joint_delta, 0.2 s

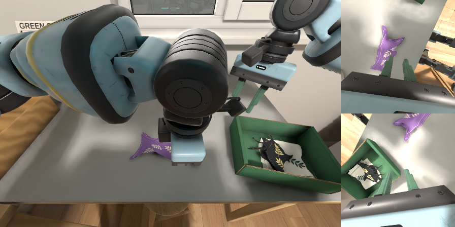R joints 134 42 -77 99 108 -105 -79, 508 -194 910, -12 11 -99, 64 77 1, 35. L joints 138 10 -83 113 98 -95 15, 390 -24 869, 10 0 -99, -99 -1 -10, 27. Torso joints 246. Base. Head 0 46. Camera 243 0 1147, 70 0 -72, 0 -100 0

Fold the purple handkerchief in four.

R495484495492495498454500 L503493492502498503604500 T502 B500500500
